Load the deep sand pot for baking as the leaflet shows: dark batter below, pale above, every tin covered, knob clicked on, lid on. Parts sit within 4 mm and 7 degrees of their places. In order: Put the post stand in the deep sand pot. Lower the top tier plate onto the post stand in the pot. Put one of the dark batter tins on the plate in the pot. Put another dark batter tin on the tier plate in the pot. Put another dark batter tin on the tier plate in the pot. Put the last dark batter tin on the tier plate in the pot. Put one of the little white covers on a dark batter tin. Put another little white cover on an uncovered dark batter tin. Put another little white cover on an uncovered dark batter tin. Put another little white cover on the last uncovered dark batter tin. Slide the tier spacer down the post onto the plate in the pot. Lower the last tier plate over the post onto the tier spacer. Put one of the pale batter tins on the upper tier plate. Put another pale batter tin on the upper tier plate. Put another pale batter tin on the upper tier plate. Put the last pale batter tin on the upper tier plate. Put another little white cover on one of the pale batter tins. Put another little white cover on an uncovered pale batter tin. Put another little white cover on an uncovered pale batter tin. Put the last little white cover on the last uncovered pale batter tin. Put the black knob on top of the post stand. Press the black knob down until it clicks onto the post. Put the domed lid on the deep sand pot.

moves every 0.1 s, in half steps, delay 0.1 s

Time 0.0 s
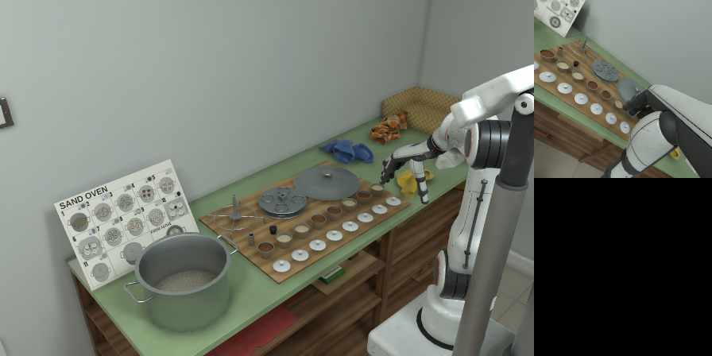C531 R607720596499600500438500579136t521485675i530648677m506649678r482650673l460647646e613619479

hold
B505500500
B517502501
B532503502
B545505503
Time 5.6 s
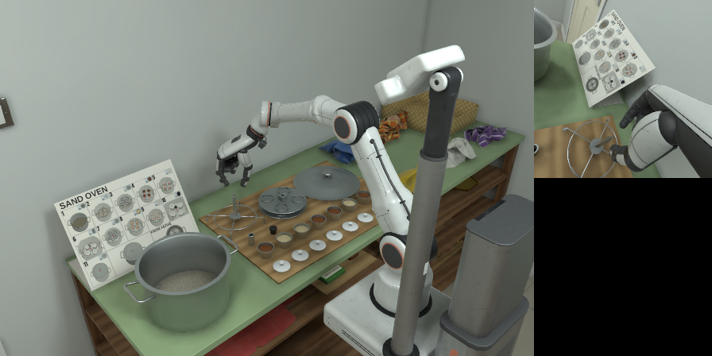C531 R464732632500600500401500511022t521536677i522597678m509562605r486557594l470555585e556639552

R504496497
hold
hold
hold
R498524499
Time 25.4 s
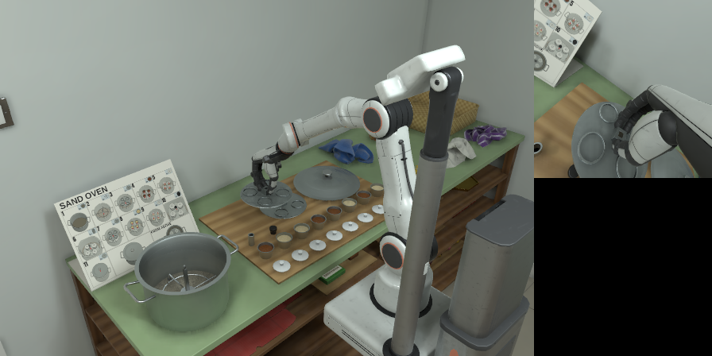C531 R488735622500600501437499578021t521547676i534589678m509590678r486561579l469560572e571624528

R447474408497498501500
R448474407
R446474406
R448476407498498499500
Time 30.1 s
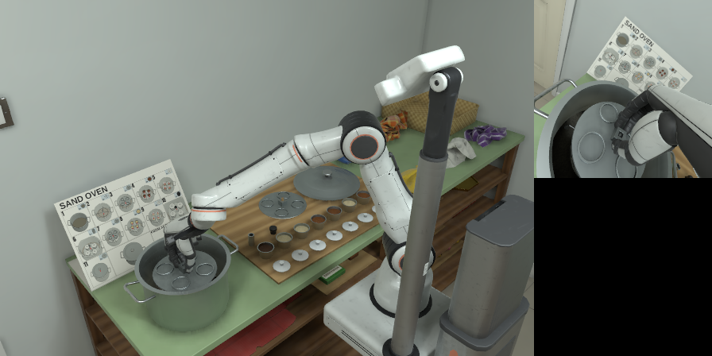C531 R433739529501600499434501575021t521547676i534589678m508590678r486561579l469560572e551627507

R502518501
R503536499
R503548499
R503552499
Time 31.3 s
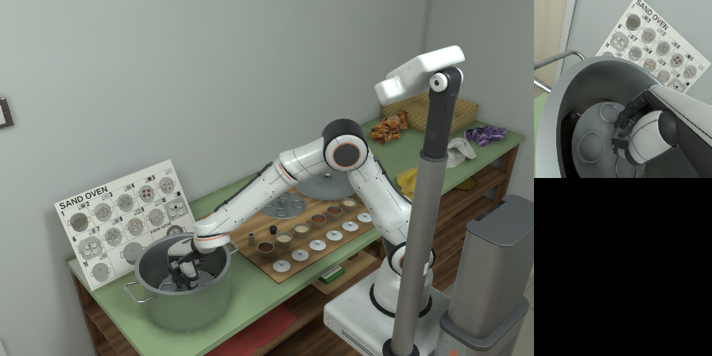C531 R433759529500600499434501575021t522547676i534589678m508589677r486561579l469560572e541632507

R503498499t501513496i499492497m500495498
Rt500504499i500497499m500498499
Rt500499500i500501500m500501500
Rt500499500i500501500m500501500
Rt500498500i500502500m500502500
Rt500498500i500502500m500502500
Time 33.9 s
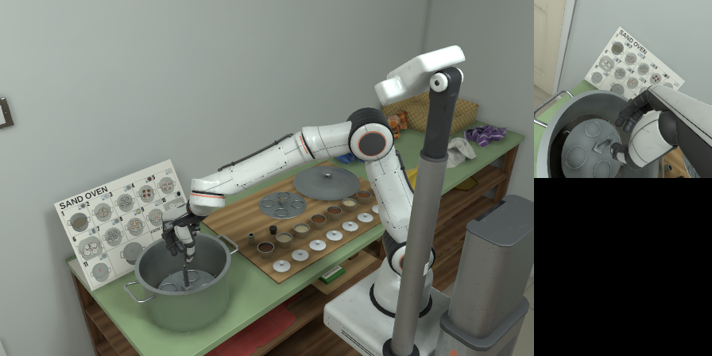C531 R433727529500600499434501575033t521540676i534594678m509594678r486557594l470555584e556625507

hold
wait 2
Rt501498501i500503501m500499500
Rt500487503i498516503m499490494
Rt500469503i494534503m499470466
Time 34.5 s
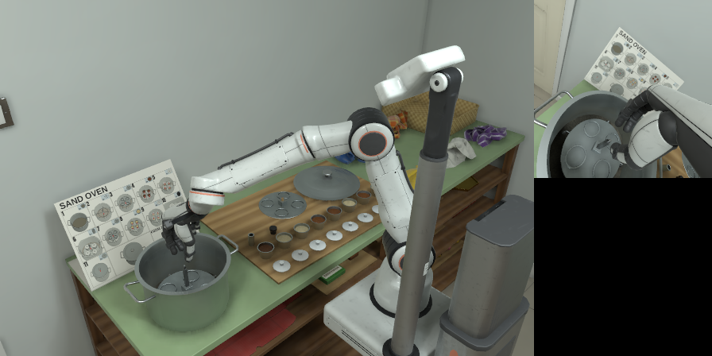C531 R433728529500600499434501575035t521538677i534596679m508593677r486557594l470555584e555625507

Rt500457499i494539499m500469442
Rt501464497i491533495m501485449
Rt501475496i493521495m501500468
Rt500488497m501501486
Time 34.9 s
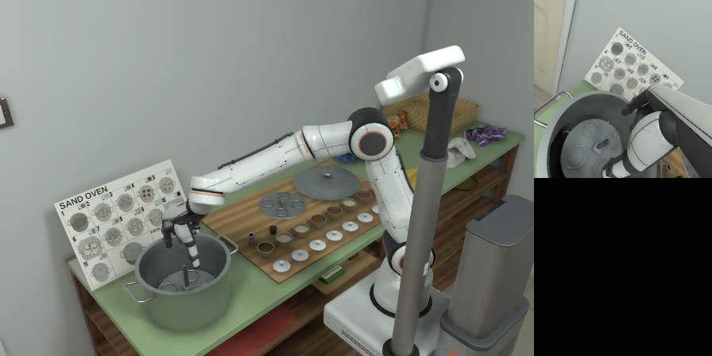C531 R433728529500600499434501575089t521492677i525642678m508561617r486557594l470555584e555625507

Rm501500492
hold
R502484501t500506501i500495501
R504460502t500512501i499489501
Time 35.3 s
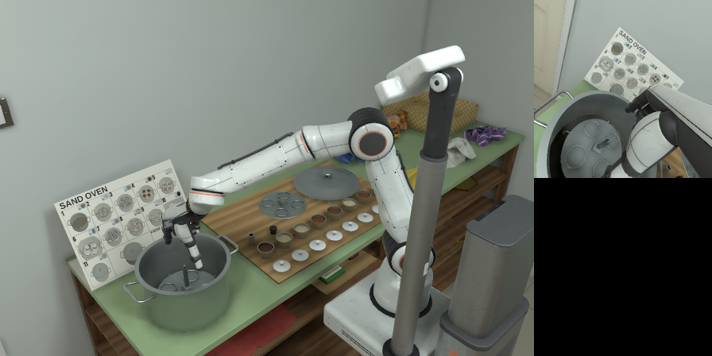C531 R433727529501600499434501575098t521484675i522646677m509562606r486557594l470555584e556625507

R523450517t500515501i499489500
R554462542501504498500t500513500i500492499
R577478564502508496500t499513500i500492499
R582490568503510495500t500514500i500488500
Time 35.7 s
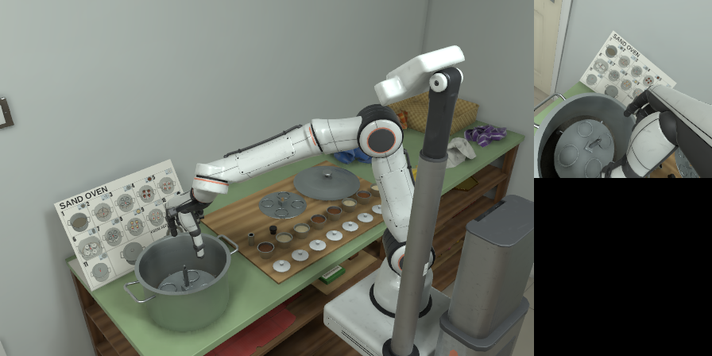C531 R442719537501600500436501577071t521504676i521630678m509562606r486557594l470555584e566622508

R582498571504510493500t500513500i500488500
R582504571506510494500t500512500i500487500
R584508572506512492500t500501500i500497500
R583512569506514492500t500507500i500492500m500500497r500500497l500501498
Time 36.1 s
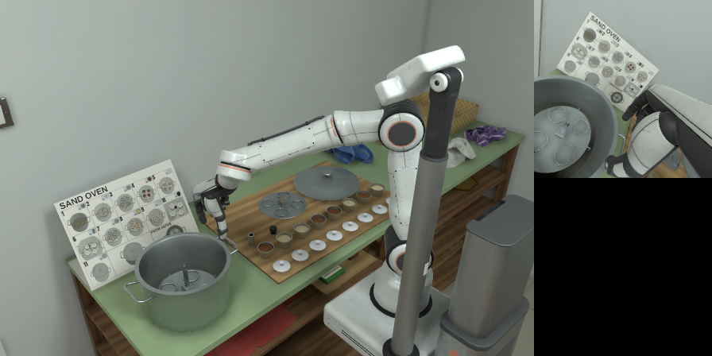C531 R458719551504600502442501581049t521518676i521615678m509562606r486557594l470555584e577620508

R582518568505514491500t500502500i500497500m500499500r499500500l500500501
R583522569505514491500t500504500i500494500m500499500l501500500
R582526568507514490500t501511499i501488499m500500497r500501497l500500497
R580530567507514490500t500499500i500501500m500500501r500500501l500500501
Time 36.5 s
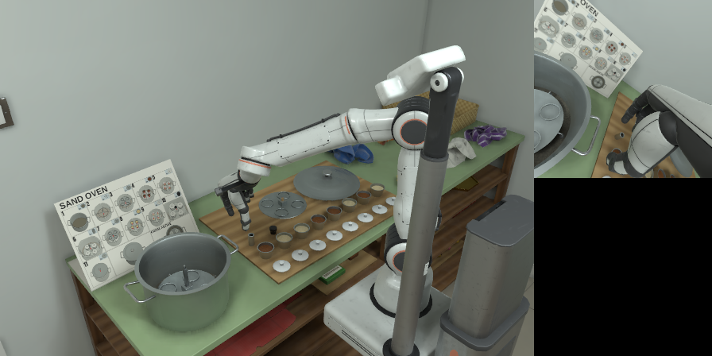C531 R478724568510599504451501587039t522524676i522607678m509562604r486557592l470556583e583619508

R580536567505514491500t500497500l500500501
R578538566505514491500
R577538568507516490500
R576538565507516490500
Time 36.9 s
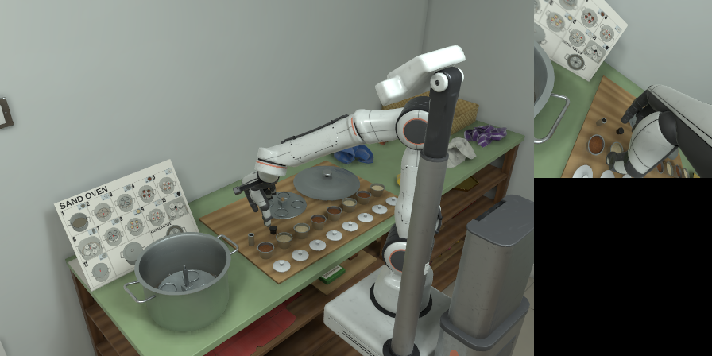C531 R493731580516599505460502592044t522521676i521612678m509561606r486557594l469556584e584619508

R576540565505514491500
R576540565505514491500
R578542566505514491500
R575540567506514492500
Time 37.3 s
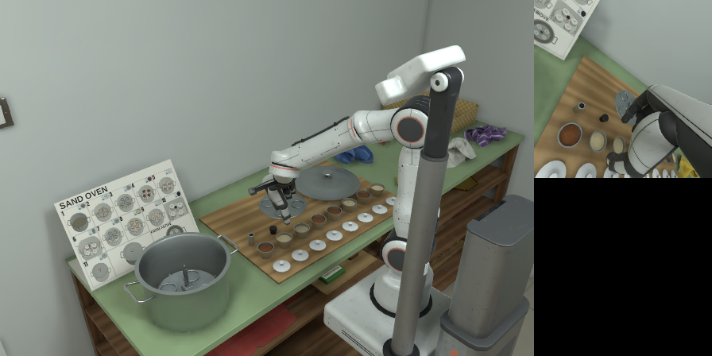C531 R510739595522597505470502595045t522521676i521612678m509561606r486557594l469556584e581620511

R576538565506512492500
R578540566505512491500
R574538564505512491500
R573538563505510491500
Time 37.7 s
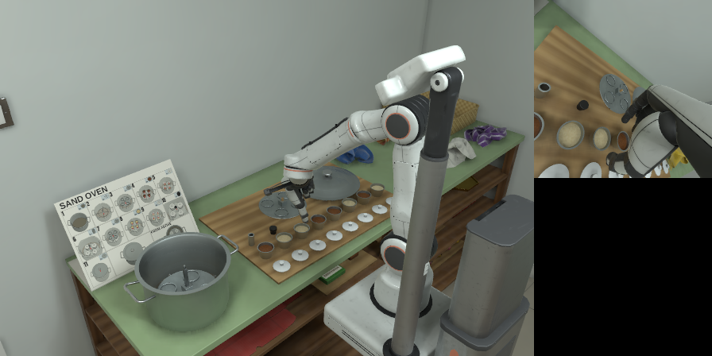C531 R527748609528596504479502598045t522521676i521612678m509561606r486557594l469556584e577621517

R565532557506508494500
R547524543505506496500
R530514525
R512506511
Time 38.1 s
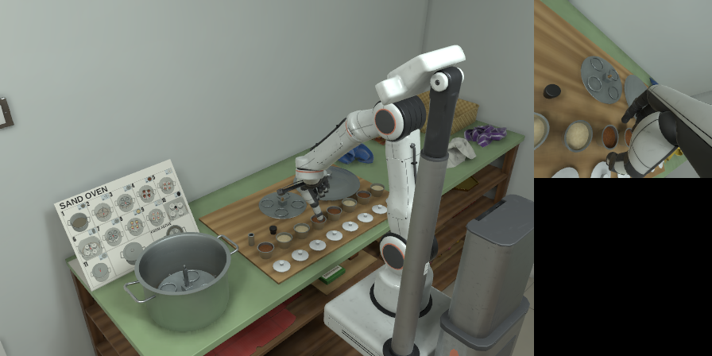C531 R539755620532595503485501599045t522521676i521612678m509561606r486557594l469556584e575622524

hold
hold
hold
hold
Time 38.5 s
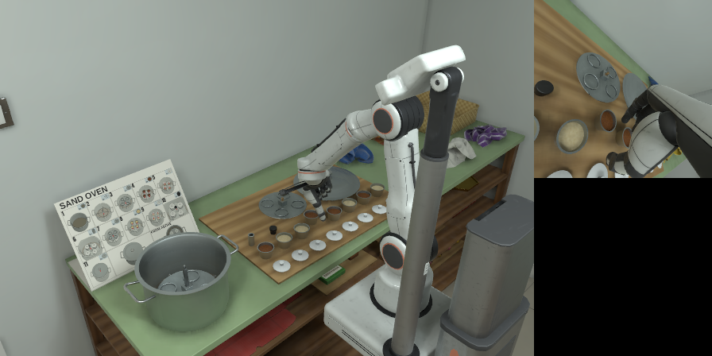C531 R540755620532595505485500599045t522521676i521612678m509561606r486557594l469556584e575622524

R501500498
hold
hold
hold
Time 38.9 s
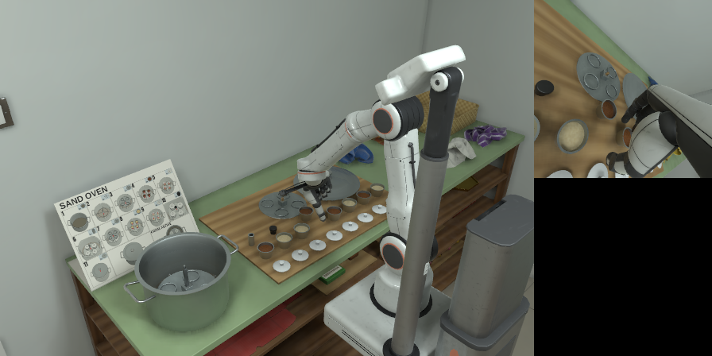C531 R540755620532594505485500599045t522521676i521612678m509561606r486557594l469556584e575622524

R487500516
R475498534500502500500
R464498547
R461498552
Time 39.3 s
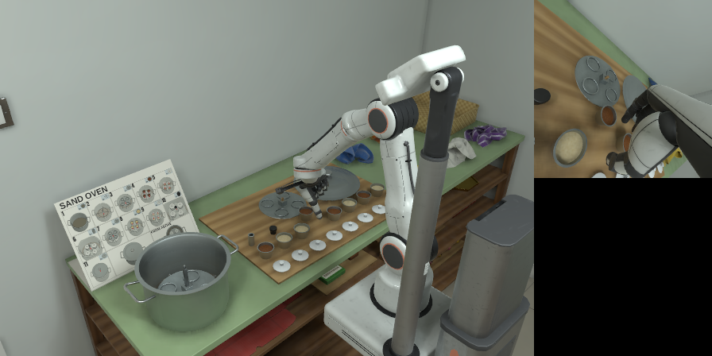C531 R535755626533594504486501599045t522521676i521612678m509561606r486557594l469556584e571624529

R467498546
R477496531
R488496514
hold
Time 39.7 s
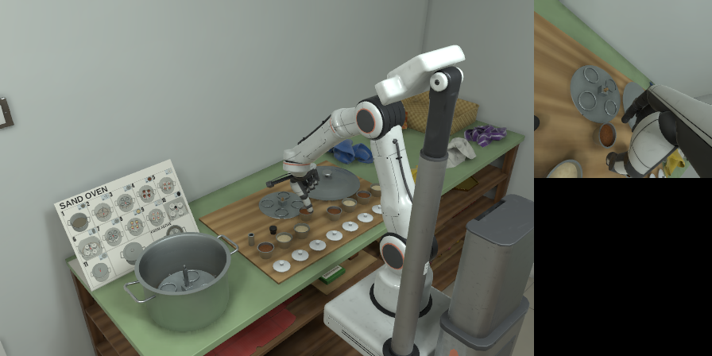C531 R529755634533594504486501599045t522521676i521612678m509561606r486557594l469556584e566627535

R503498499
R503498499
hold
hold
R501514498502500501500
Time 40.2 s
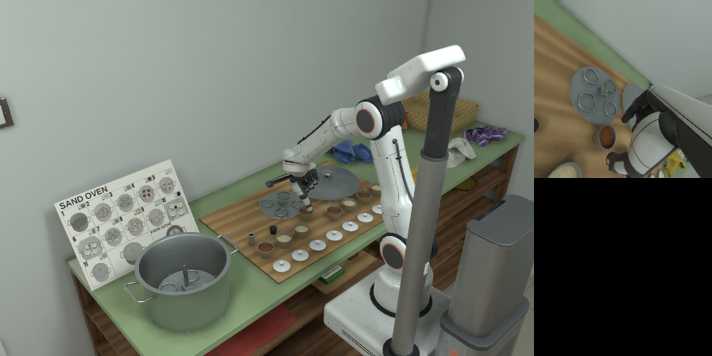C531 R529755634533594504486500599045t522521676i521612678m509561606r486557594l469556584e567627535

R499530497
R499542497
R501540498
R503534499
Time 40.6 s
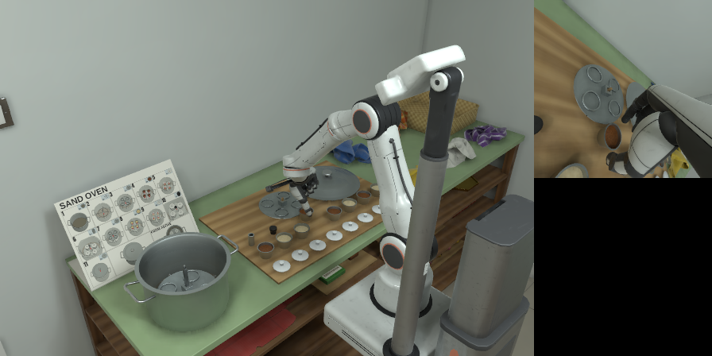C531 R529762634532594505486500599045t522521676i521612678m509561606r486557594l469556584e563629538

R501522498
R501510498
hold
hold
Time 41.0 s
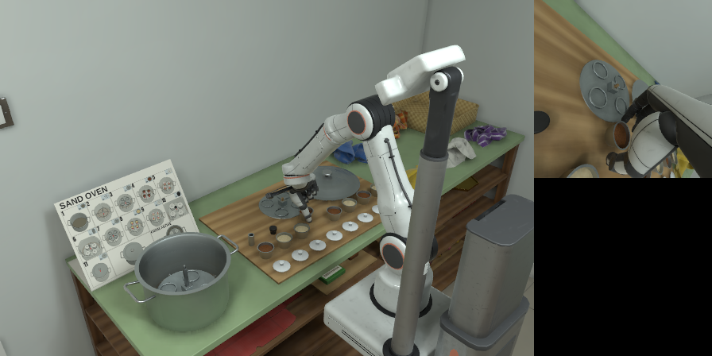C531 R529766634532595505486500599045t522521676i521612678m509561606r486557594l469556584e562630540

Rt500504500i500497500
Rt500510500i500492500
Rt500513500i500488500
Rt500511500i500488500
Rt500499500i500499500
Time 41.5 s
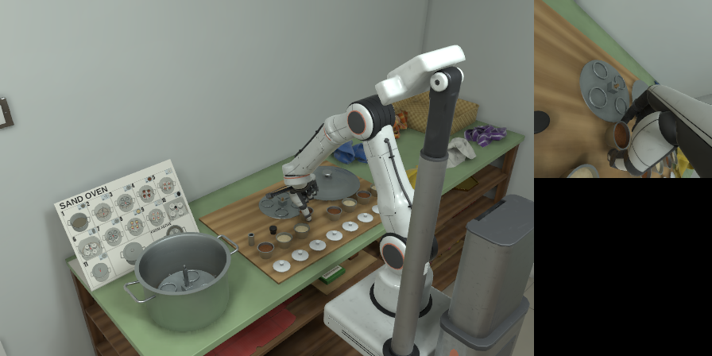C531 R529766634532595505486500599029t522531676i521603678m509561606r486557594l469556584e562630540

Rt500502499i501496499m500500498r500500498l501500499
Rt500507498i501492498m500499495r500500496l501501496
Rt501510498i501491498r500500496
Rt501510498i501490498m500500495r500500496l501501496
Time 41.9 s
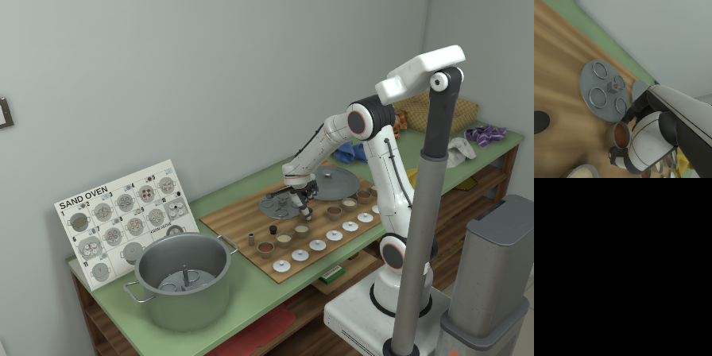C531 R529766634532595505486500599027t522532676i522601678m509561602r486557591l470556582e562630540

Rm500500495r500500496l501501497
Rm500500495r500501496l501501497
Rt500509499m500500496r500501496l500501497
Rm500500496r500501496l500501497
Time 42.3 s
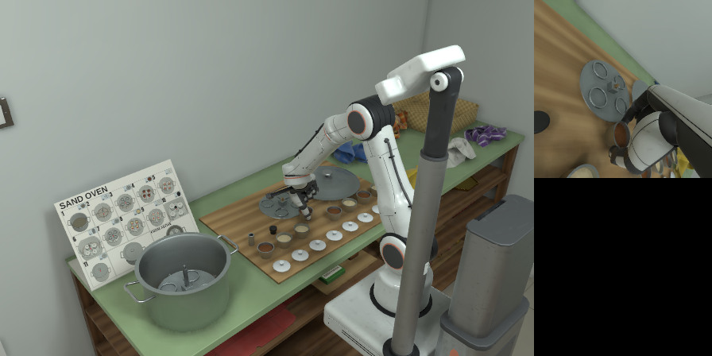C531 R529766634532595505486500599026t522533676i522600678m509561596r486557586l470558578e562630540

R501494498m500500496r500501496l500501497
R501472498
R498446492m500501497r500501497l500501497
R481428472
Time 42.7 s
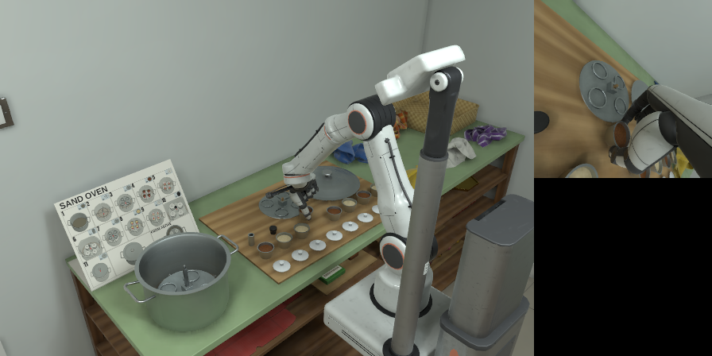C531 R529761633532595505486499599027t522533676i522600678m509561591r486558582l469559574e564628537

R464426452m500502498r499502498
R451438434
R444452423
R438462417
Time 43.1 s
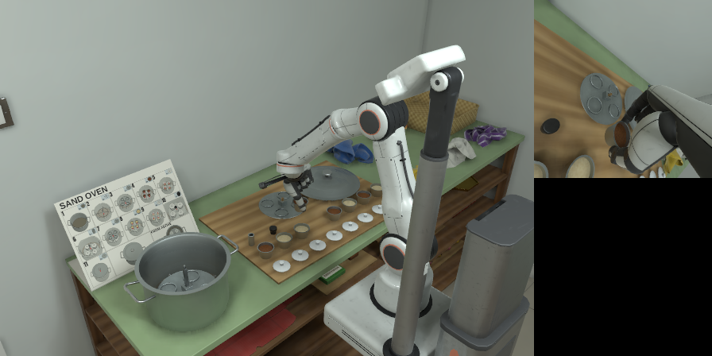C531 R521748622532595506486499599027t522533676i522600678m509563589r486560580l469560572e568624525

R436466416
R436468416
R436468416
R436468416
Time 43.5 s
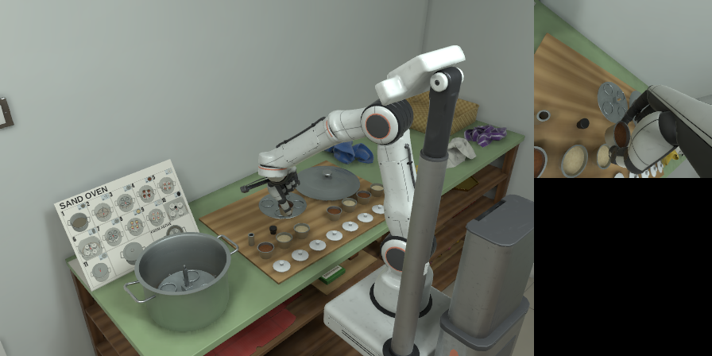C531 R506741604532594506486498599027t522533676i522600678m509563589r485560580l469560572e568622519

R436466416
R438468417
R437468414
R437468414
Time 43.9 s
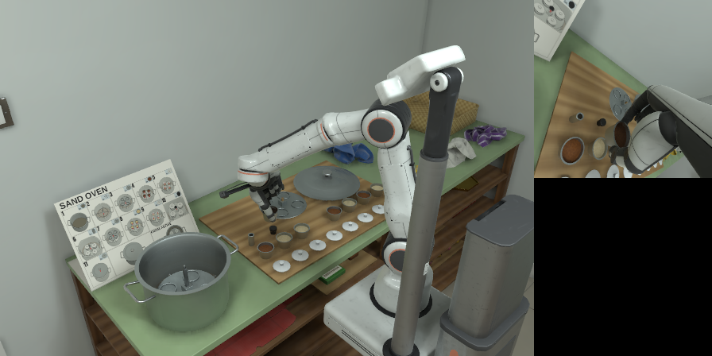C531 R492734586532594506486498599027t522533676i522600678m509563589r485560580l469560572e565623515

R436468416
R436472416
R435474413497500501500
R435476413
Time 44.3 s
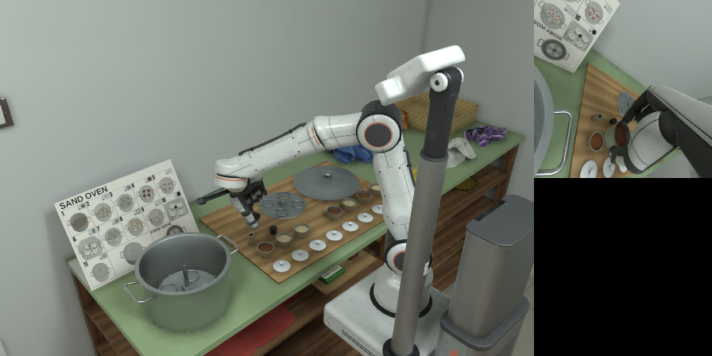C531 R478728568532595506486499599027t522533676i522600678m509563589r485560580l469560572e560624512

R434480415
R434486415
R435490413
R435496413
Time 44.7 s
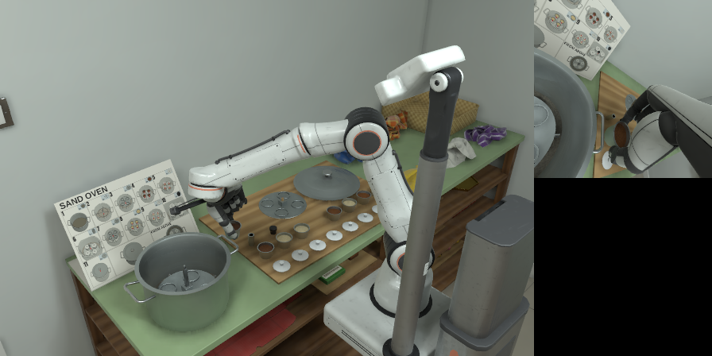C531 R464724549532595506486498599027t522533676i522600678m509563589r485560580l469560572e549628508

R435504413
R440524421
R452542436
R471552464
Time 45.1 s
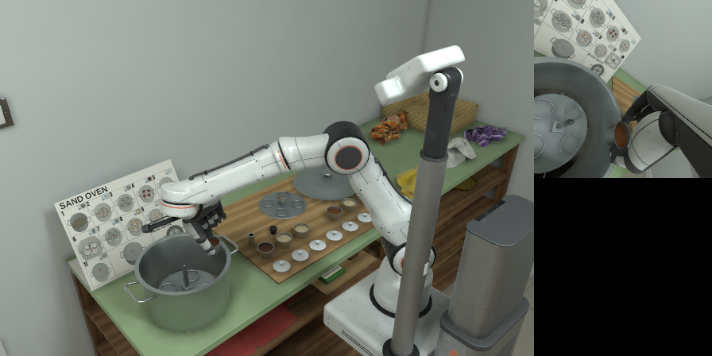C531 R450727532532594506486499599027t522533676i522600678m509563589r485560580l469560572e537635502

R490548488
R503528499
R503508499
R502498501
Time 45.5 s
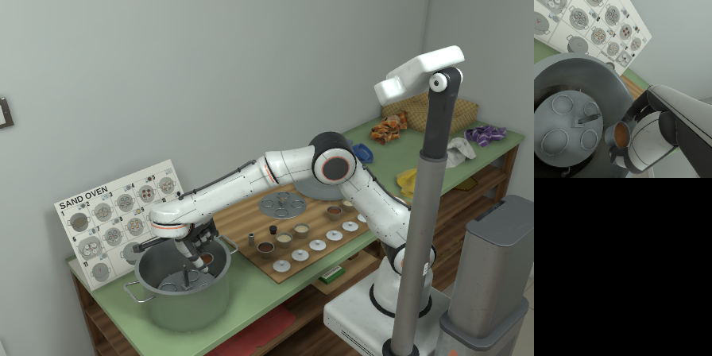C531 R448736528532594505486499599027t522533676i522600678m509563589r485560580l469560572e534637502

R502498501499500502500
hold
R502500501t501509499m500501500r500502499
R502516501
